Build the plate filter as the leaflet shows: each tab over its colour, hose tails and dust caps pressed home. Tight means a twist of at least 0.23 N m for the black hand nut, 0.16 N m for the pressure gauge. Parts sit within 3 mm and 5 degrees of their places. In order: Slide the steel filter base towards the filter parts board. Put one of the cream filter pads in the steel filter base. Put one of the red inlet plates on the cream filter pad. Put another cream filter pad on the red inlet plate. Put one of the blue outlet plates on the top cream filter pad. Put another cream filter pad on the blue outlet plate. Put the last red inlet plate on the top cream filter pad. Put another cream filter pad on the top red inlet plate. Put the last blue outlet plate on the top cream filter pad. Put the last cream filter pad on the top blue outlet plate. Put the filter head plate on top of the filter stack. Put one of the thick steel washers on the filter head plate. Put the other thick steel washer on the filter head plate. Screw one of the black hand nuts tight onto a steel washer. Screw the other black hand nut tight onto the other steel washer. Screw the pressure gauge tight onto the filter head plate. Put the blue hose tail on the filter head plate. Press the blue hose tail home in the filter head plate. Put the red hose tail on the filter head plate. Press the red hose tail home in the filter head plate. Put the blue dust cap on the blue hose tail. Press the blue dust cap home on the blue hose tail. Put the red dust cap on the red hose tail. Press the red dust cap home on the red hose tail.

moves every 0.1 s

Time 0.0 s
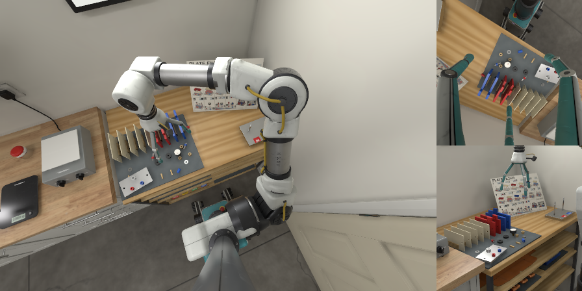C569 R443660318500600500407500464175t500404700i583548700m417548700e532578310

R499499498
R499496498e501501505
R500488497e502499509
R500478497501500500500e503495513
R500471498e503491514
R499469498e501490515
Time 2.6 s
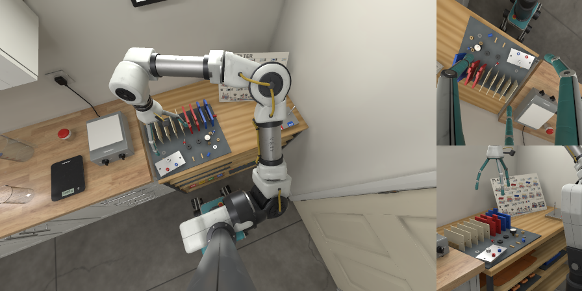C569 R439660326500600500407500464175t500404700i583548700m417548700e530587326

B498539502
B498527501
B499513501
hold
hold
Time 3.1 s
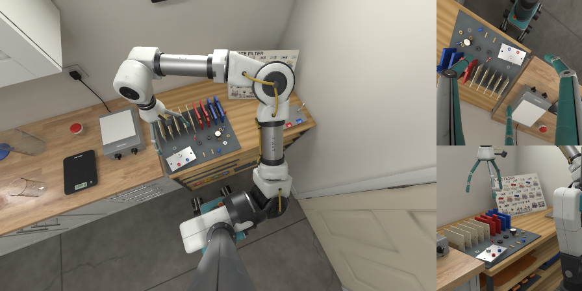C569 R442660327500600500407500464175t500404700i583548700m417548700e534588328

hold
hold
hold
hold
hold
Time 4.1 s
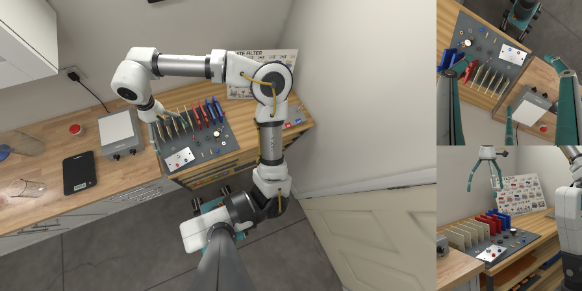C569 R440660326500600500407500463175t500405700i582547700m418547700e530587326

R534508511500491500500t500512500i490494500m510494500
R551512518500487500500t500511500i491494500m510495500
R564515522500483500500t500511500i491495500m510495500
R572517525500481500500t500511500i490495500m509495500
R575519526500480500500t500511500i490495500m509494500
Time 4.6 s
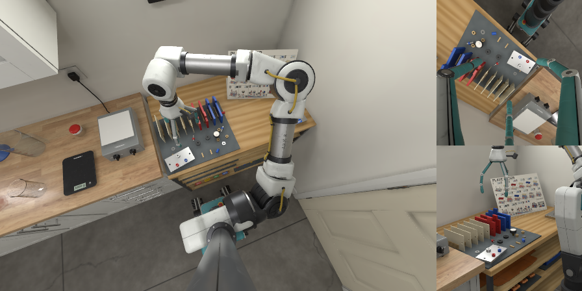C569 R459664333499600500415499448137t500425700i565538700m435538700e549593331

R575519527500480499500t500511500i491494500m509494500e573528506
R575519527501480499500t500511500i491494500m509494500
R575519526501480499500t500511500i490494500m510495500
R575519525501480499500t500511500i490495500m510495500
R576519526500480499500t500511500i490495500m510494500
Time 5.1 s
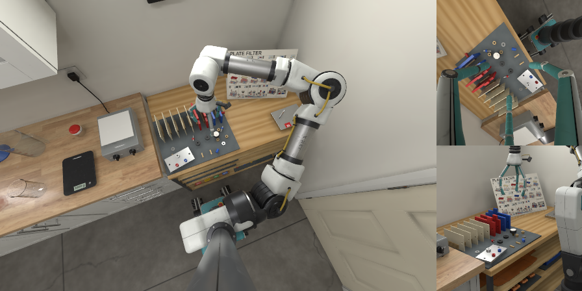C569 R487672344499600500432499427101t500444700i549528700m451529700e576605332

R576519526500479499500t500512500i490494500m510494500e565540485
R576519527500479499500t500512500i490494500m510494500e562540481
R576519526500480499500t500512500i490494500m510494500
R575519526501480499500t500512500i489494500m511494500
R576519526501480499500t500511500i489494500m511494500
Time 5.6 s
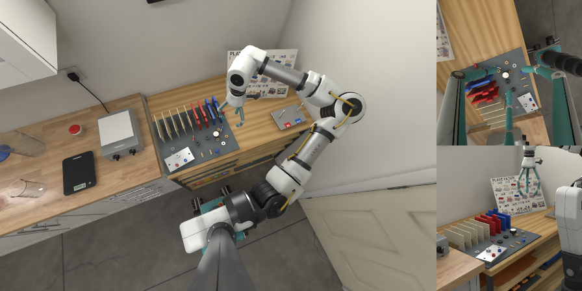C569 R516680355499600500454499411062t500464700i533519700m467519700e600620325

R575519527501480499500t500506500i495497500m505497500
R576518527500481499500t500503500i496497500m504497500
R576519527500481499500t500506498i493496498m507496498e537538470
R576519526500481499500t500501500i498499500m502499500e532534470
R576519526501481499500
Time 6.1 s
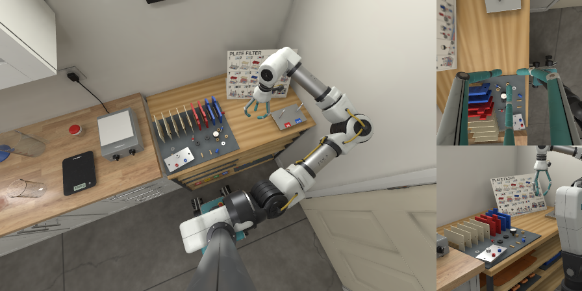C569 R546688366499600499478499402040t500474699i523513699m477513699e615636314

R576518526501481499500
R575519527501481499500t500499500
R576519527501480499500
R576519526501480499500
R576518526501480499500
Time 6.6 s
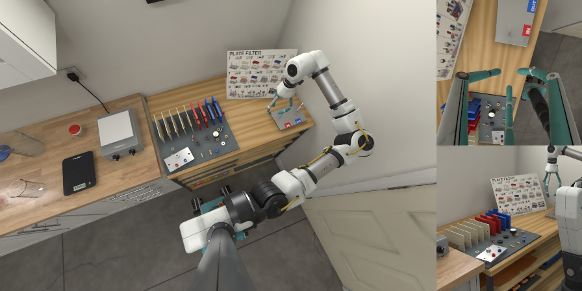C569 R575695377499600500504500400045t500471700i525514700m475514700e622646305

R575519525501481499500
R570520524501481499500
R562521521501481499500
R547518516501484498500
R533514511501488499500
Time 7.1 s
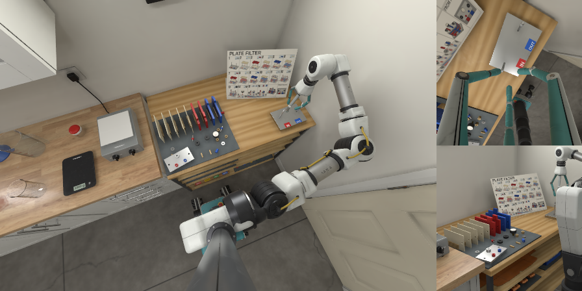C569 R601703387499600499529500404045t500471700i525514700m475514700e624650302

R518508505501492499500
R508503502
hold
hold
hold
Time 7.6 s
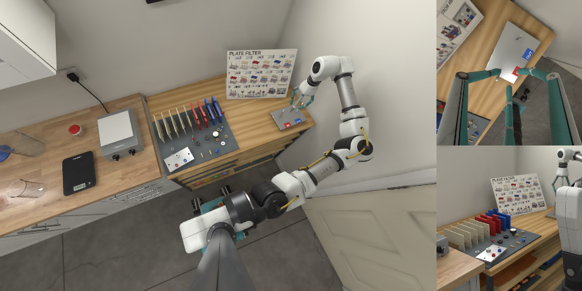C569 R606706389499600500535500406045t500471700i525514700m475514700e624651302

hold
hold
R499498498
R498497497
hold
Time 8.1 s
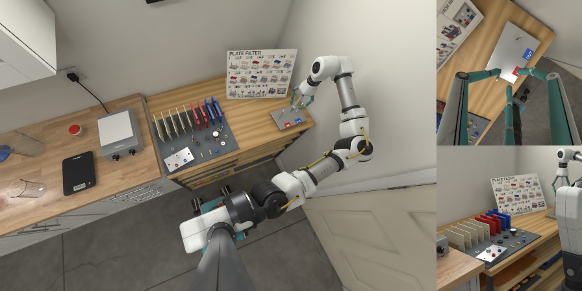C569 R606706389500600500536500407045t500471700i525514700m475514700e624651302

R498497497
hold
hold
R499498498
hold
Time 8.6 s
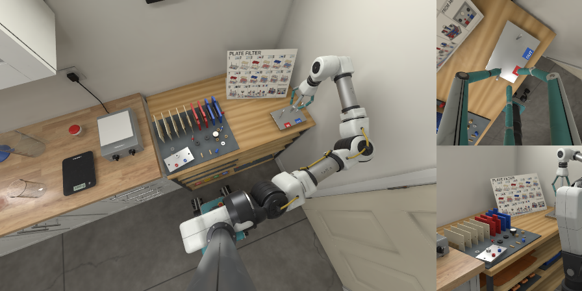C569 R606705388500600500535500407045t500471700i525514700m475514700e624651302

hold
R499504496
R498513493
R498529488500500499500
R498544485
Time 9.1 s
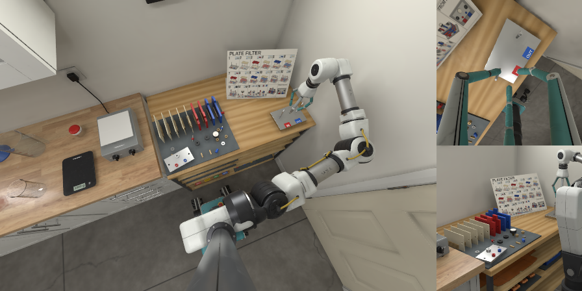C569 R605709387500600500535500406045t500471700i525514700m475514700e625652301

R497557486
R496562490
R492554492
R488541493
R484525492
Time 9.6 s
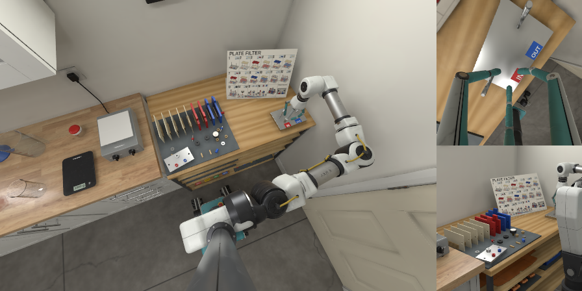C569 R603730383501600500536499407045t500471700i525514700m475514700e627656297

R481514491
R478506490
R475502489
R467500486
R457499482
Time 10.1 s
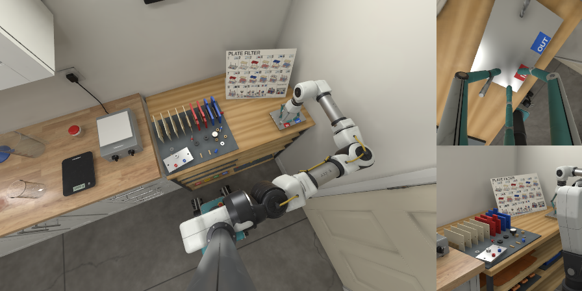C569 R597734381501600502532501405045t500471699i525514700m475514700e625657295

R447498478
R441497476498494500500
R437496475
R437496476
R439496476t500503500
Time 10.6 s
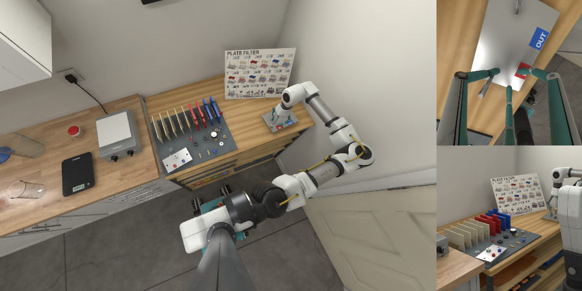C569 R580734375502600502529501404047t500469700i525514700m475515700e621656295

R441496477
R446497479t500504500
R453498481
R454498481
R454498481
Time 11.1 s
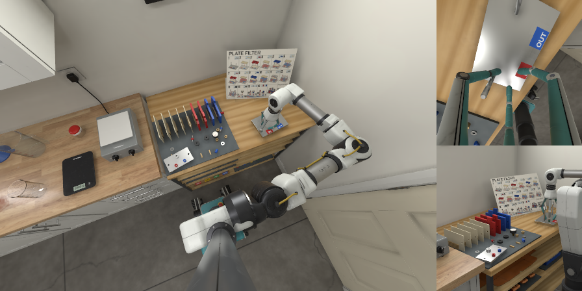C569 R565734369501600501533500406045t500472700i525514700m475515700e622654302

R453498480t500501499e492492516
R454497480e491491517
R460497483e492492514
R468497486e494495511
R478497491e497498506
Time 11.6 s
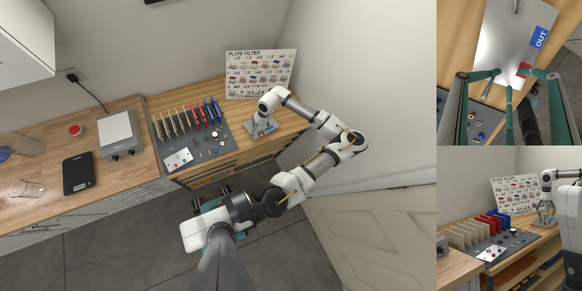C569 R552735364501600500533500406045t500472699i525514700m475515700e618652308

Re499500502
Rt500499500
R491497495t500499500
hold
hold
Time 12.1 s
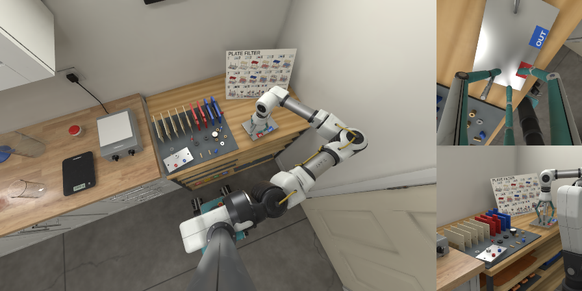C569 R550735363501600500533500406045t500472699i525514700m475515700e618651308

R494496497
R499493499
R507487502
R514478505t500500501
R517463506
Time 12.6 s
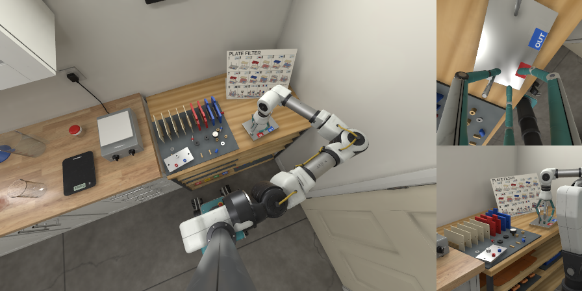C569 R553732364500600500535500406045t500471699i525514700m475515700e620652307

R517451505
R512440504
R507437501
R503445500
R501458499
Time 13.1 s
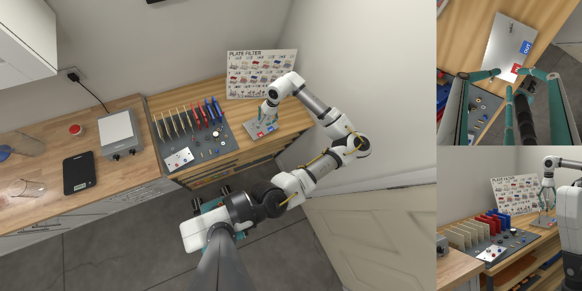C569 R559712366500600500536500407045t500471700i525514700m475515700e623650305

R500474499
hold
hold
hold
hold
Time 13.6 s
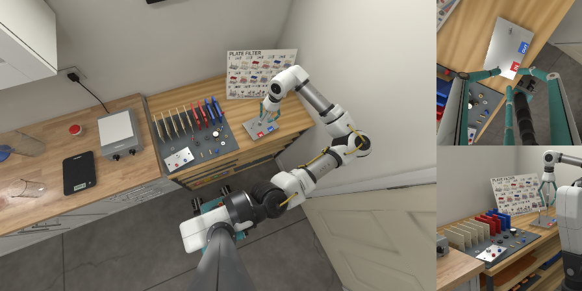C569 R559706366500600500536500407045t500471700i525514700m475515700e622649306

B500502500
B497508501
B493520502
B488533502
B484546503
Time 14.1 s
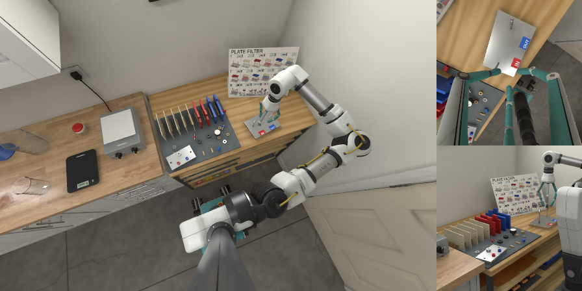C569 R556706365500600499536500407045t500471700i525514700m475515700e617649305

B481555504
B479559504
B479558504
B480554504
B483546504
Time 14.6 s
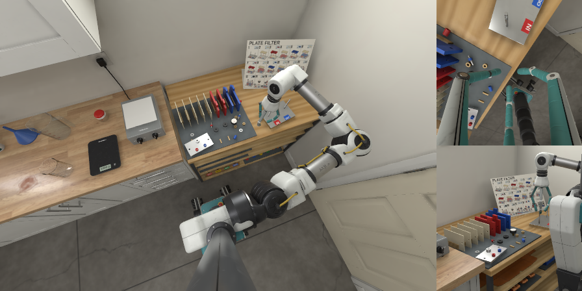C569 R558705366501600500536500407045t500471700i525514700m475515700e622649307

B486535503
B491522502
B496510501
hold
hold
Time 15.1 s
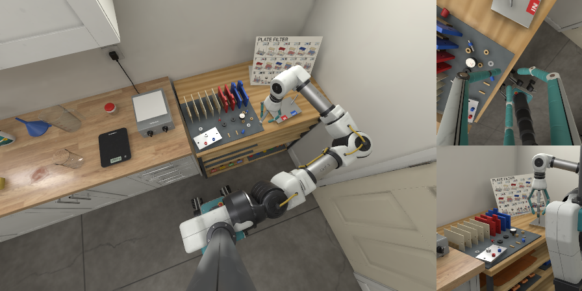C569 R562706368501600500536500407045t500471700i525514700m475515700e625650307

hold
hold
hold
hold
hold
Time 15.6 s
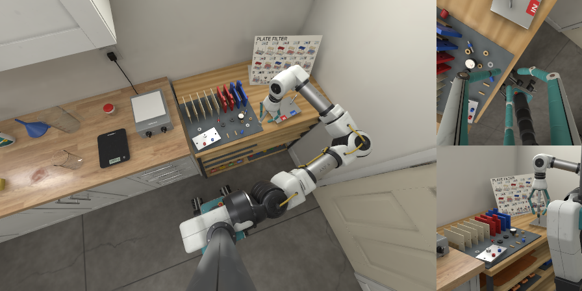C569 R559706366500600500536500407045t500471700i525514700m475515700e622649306

hold
hold
hold
R498499498
R493499497500498502500
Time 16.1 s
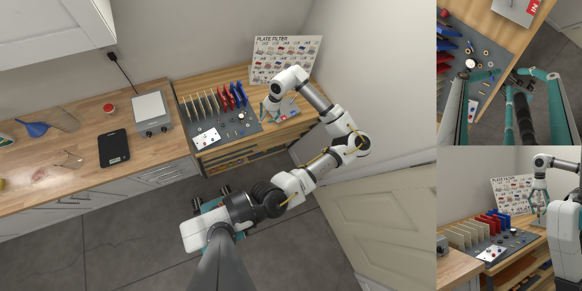C569 R559706366500600500536500407045t500471700i525514700m475515700e622649306

R484500496500495506500
R471500494501491511500
R458500492501488516500
R445498488501485521500
R433493485502483526500
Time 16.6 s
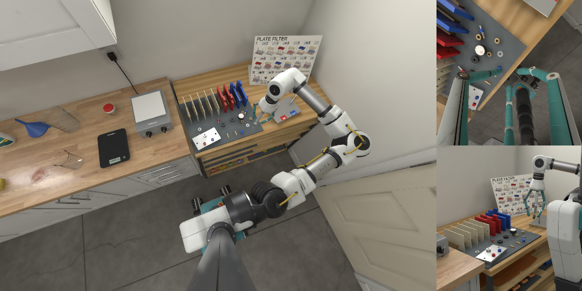C569 R547706365486599500546506411045t500471700i525514700m475515700e622650306

R422487481502482531500
R414478478503482536500
R410468476504484540500
R409457477505486544500
R412446480505491546500
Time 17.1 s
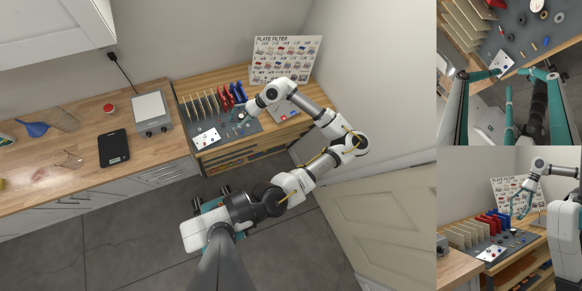C569 R512697357445583495556533424045t500471700i525514700m475515700e622651307

R419437487505496547500
R429432496504502547500
R442431508503509544500
R456435520502515541500
R470444532500521535500
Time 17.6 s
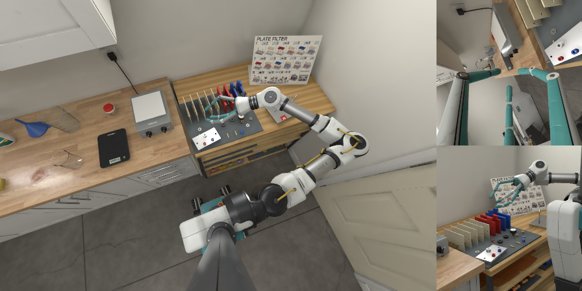C569 R485673355410544498531561427045t500471700i525514700m475515700e623653306

R483457542498526529500
R495473549495529522500
R505491552493530516500
R512507550492530509500
R517521546490529503500
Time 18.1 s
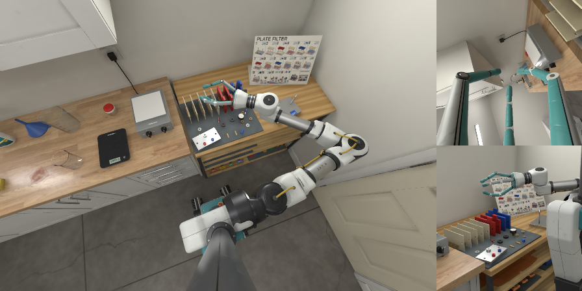C569 R480658376406512532481560422045t500471700i525514700m475515700e623656305

R521530539489527498500
R522534531489524495500
R521537522489520493500
R519537515490516492500
R516533510492512493500
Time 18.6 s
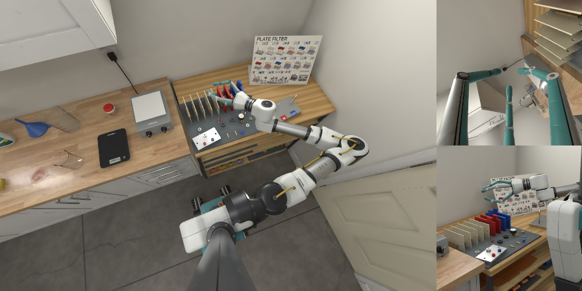C569 R489672391420522556460551424045t500471700i525514700m475515700e624656303

R512525505494508494500
R507515502496505496500
R503507500
hold
hold
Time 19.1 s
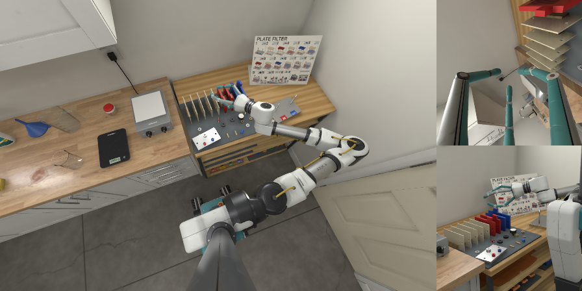C569 R493680393426530561457548424045t500471700i525514700m475515700e624657303

hold
hold
R499498499
R499498503500501500500
R500497511498504500500
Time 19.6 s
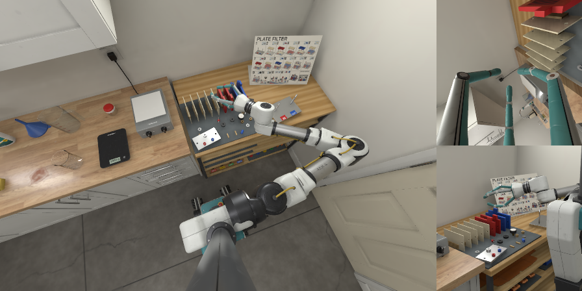C569 R493680393426530561457548424045t500471700i525514700m475515700e624657303

R500496522496507500500
R500495534493511501500
R499495545491514501500e482501528
R498494553487517502500e476501536
R495495556484519502500e469504542
